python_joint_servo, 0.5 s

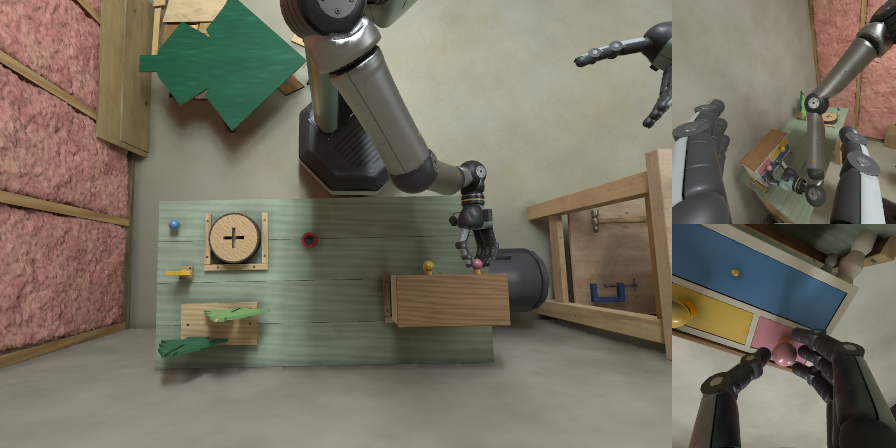R joints 56 7 -136 55 35 -105 -3, 630 -226 147, 73 -69 1, 62 65 -44, 31, tips 0 -24 145, 23 17 146, 0 24 147, -23 16 145. L joints 44 43 -24 105 -64 39 127, 498 54 558, -13 -99 -7, -94 14 -32, 126, tips 0 76 145, 23 -74 147, 0 -74 147, -23 -74 147. Torso joints 936. Base. Camera 376 -503 1190, -7 8 -99, 70 71 0
right.servo_j([0.972, 0.120, -2.373, 0.966, 0.619, -1.835, -0.047])
right.gripper.move(0.031)
right.move_thumb(0.000, -0.024, 0.145)
right.move_index(0.023, 0.017, 0.146)
right.move_middle(0.000, 0.024, 0.147)
right.move_ring(-0.023, 0.016, 0.145)
left.servo_j([0.776, 0.744, -0.424, 1.838, -1.117, 0.682, 2.218])
left.gripper.move(0.126)
left.move_thumb(0.000, 0.076, 0.145)
left.move_index(0.023, -0.074, 0.147)
left.move_middle(0.000, -0.074, 0.147)
left.move_ring(-0.023, -0.074, 0.147)
torso.move(0.936)
base.move(0.000, 0.000, 0.000)

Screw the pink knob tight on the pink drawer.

right.servo_j([0.986, 0.168, -2.200, 1.043, 0.060, -1.832, -0.763])
right.gripper.move(0.038)
right.move_thumb(0.000, -0.028, 0.145)
right.move_index(0.023, 0.026, 0.147)
right.move_middle(0.000, 0.027, 0.147)
right.move_ring(-0.023, 0.027, 0.146)
